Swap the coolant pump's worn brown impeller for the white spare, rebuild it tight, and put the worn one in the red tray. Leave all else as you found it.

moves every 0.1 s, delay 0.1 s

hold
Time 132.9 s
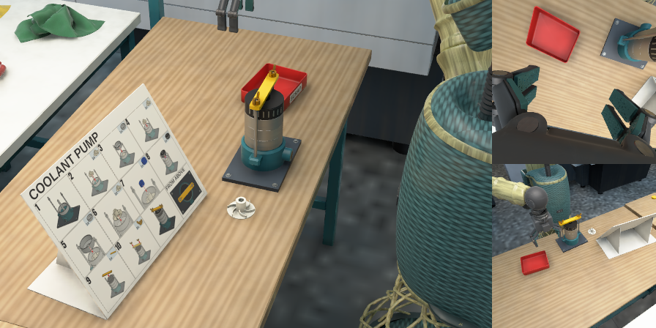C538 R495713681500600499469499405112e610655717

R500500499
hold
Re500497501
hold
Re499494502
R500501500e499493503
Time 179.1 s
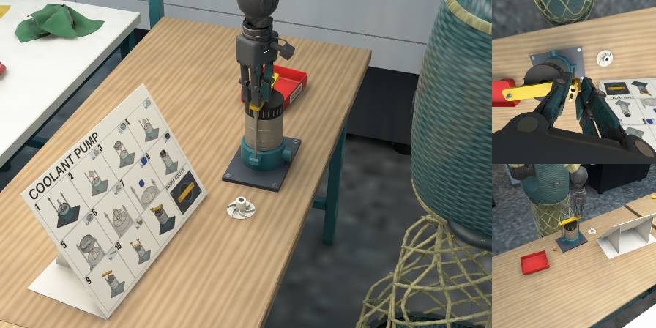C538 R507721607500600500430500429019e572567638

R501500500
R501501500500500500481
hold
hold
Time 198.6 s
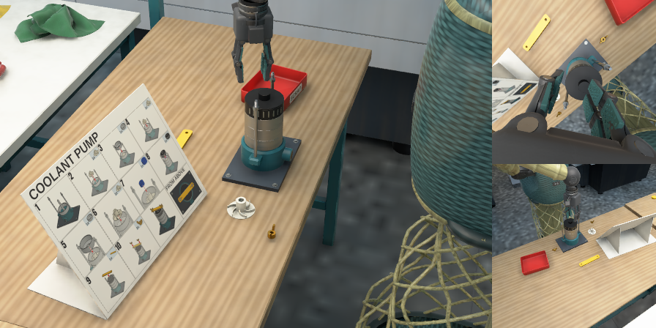C538 R509715623499600500598500519047e574604709

R507505498499499499500
R502502499
hold
hold
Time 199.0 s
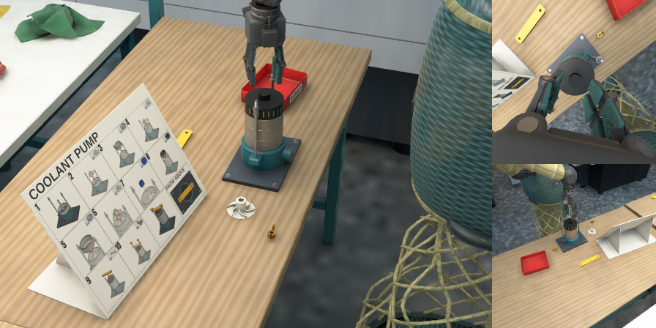C538 R512717622500600499598500521047e574605710

R500511499
R500521499501500500500
R501524500
R501521500
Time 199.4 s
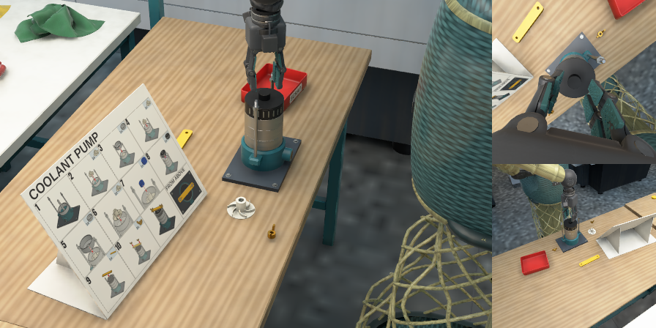C538 R512723622500600500598500521047e570606708

R501514500e493508501
R500508499
hold
hold
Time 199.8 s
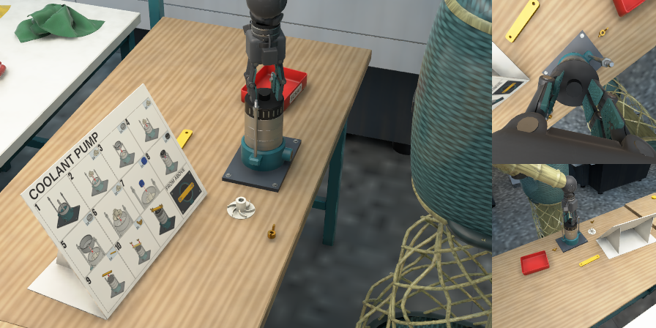C538 R512728622500600500598500521047e568608708

R500499500500500500460
R500500500500500500460
R500500500500500500460
R500500500500500500467
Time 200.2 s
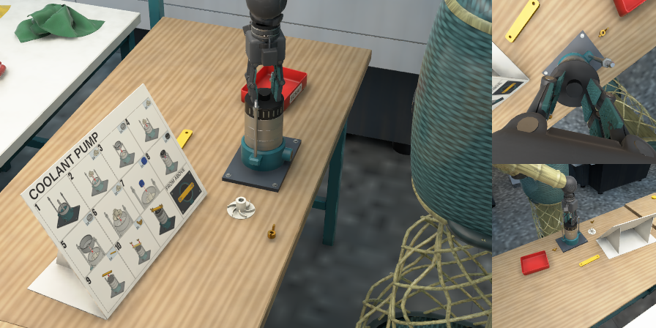C538 R512728622500600500598500521026e568608708

hold
hold
hold
hold
R500490499
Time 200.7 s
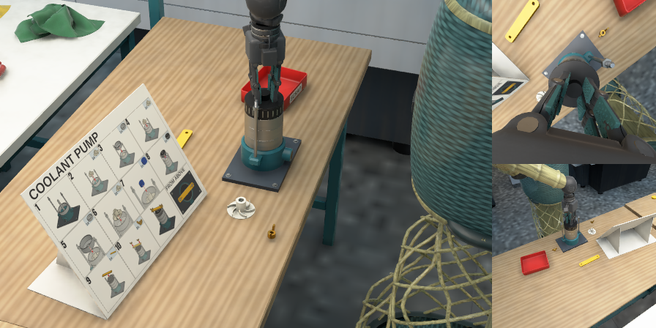C538 R512728622500600500598500521025e568608709

R500479499
R500468499
R501462500e519489505
R503460503e522491508
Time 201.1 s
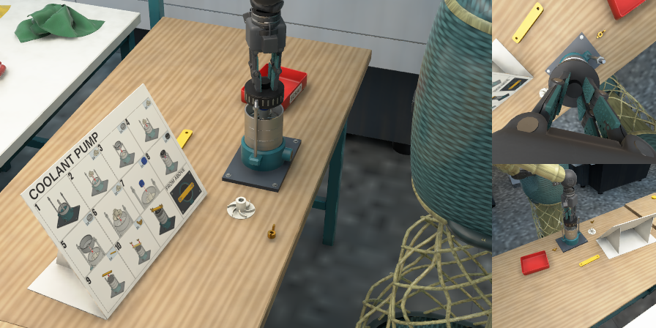C538 R512716622500600500598500521025e575604710

R507466509
R516479520
R525491532
R531497539e546514534
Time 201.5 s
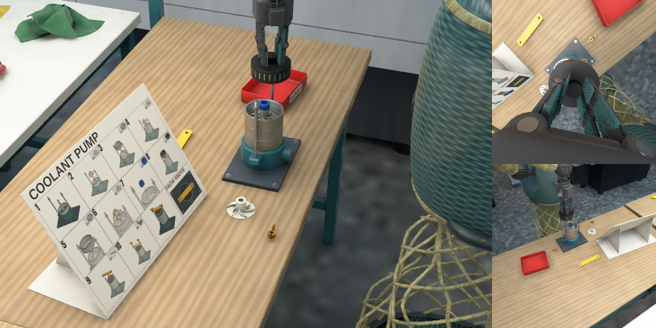C538 R519706631500600500598500521025e589602717

R533500542e549519536
R533504542500500499500e551522534
R532508540e549525530
R528520534e538527525
